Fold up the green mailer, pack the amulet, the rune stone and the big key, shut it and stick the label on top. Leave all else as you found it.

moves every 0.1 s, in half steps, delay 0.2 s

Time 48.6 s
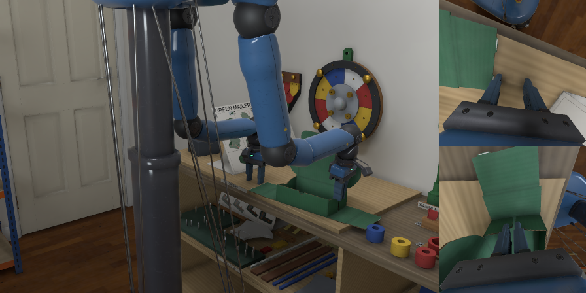C516 R601654611496599516433509427011e541592553 L535666683499600502427498568045e473595635

L511504491
L511494491
L509480492497500497500
L516466487485500484500
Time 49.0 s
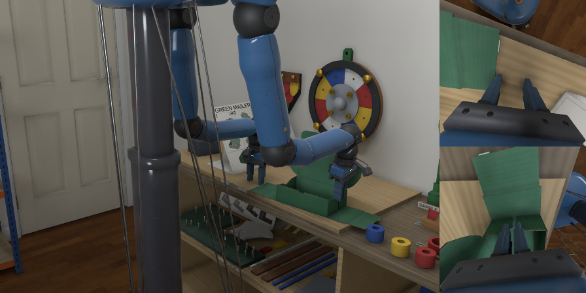C516 R601654611496599516433509427011e541593553 L536666681498600502427497568045e473595635

L524462481469500468500
L531472473460500458500
L536486467457500455500
L545504460464500462500
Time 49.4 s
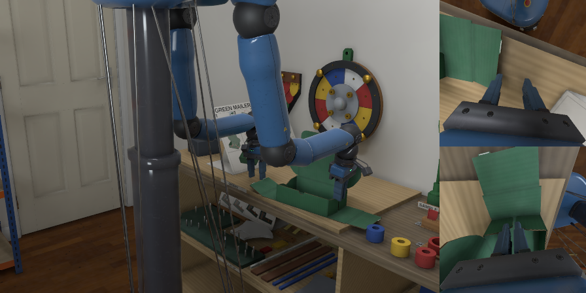C516 R601654611497599515433509427011e541592553 L539659679513598487428518567044e471595634

L548514459475500474500
L531510473488500487500
hold
L507502495498500499500
